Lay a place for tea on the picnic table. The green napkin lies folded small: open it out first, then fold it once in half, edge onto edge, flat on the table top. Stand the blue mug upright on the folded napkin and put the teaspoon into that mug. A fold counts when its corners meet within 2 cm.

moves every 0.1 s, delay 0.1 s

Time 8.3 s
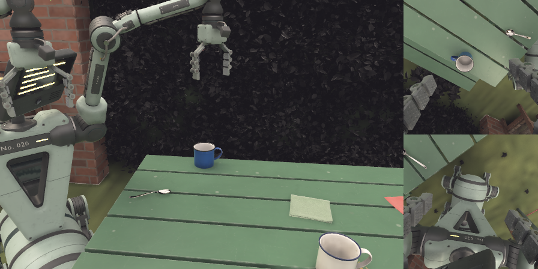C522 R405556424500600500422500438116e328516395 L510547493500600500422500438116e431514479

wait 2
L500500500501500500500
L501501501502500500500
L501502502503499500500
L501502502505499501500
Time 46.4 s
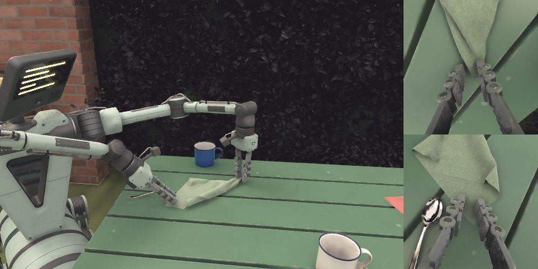C522 R478636453564574519528500404022e382558387 L539634487500600500438500578022e479588545

L495470499500499500500
L479470492500493500500
R500503500 L462480485501487500500
Re501497503 L453489482501484500500
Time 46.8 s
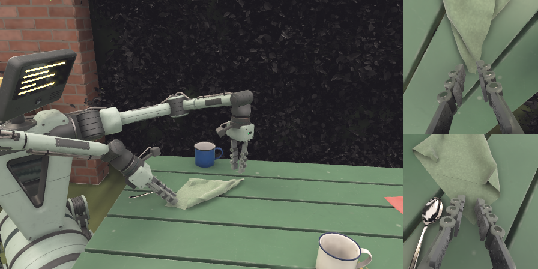C522 R478636453564574519529500404022e382558387 L533623485500600500432501574022e478587545

L449496481500483501500
L447501481499483502500
L448504480500484502500
L450507481500485501500
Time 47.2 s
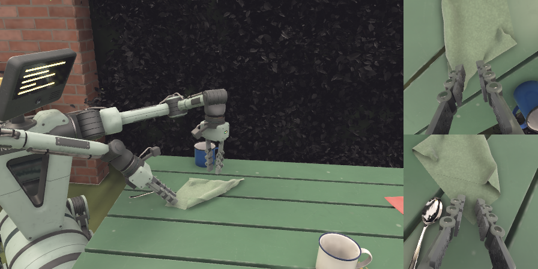C522 R478636453564574519529500404022e382557388 L508622475501600500415501552022e476589549

L453508482500487501500
L463506486500490502500
L474505490500493502500
L486503495
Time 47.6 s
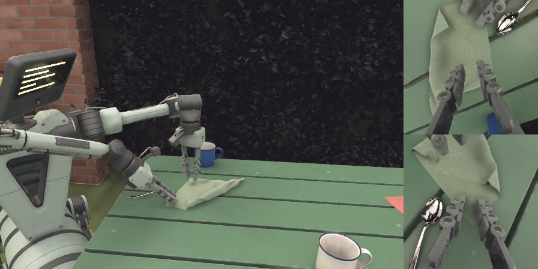C522 R478636453564574519529500404022e382557388 L492624469501600501408501538022e476589549

hold
hold
hold
L502512507500504500500
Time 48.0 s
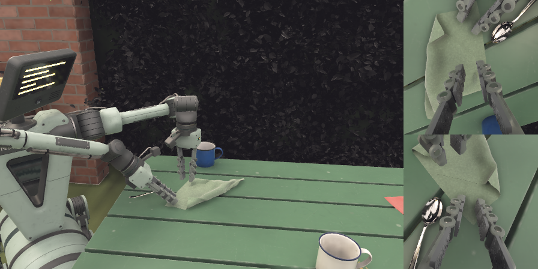C522 R478636453564574519528500404022e382557388 L491624469500600500407500538022e476589548

L503522513500508500500
L503522511499507500500
L502517505500504500500
L501514502
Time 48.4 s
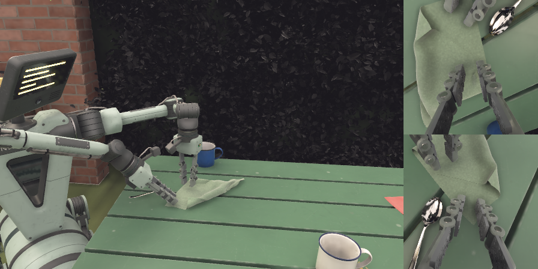C522 R478636453564574519528500404022e382557388 L492633473500600500411500546022e473592553

L500512501
L500507500
hold
L500501500
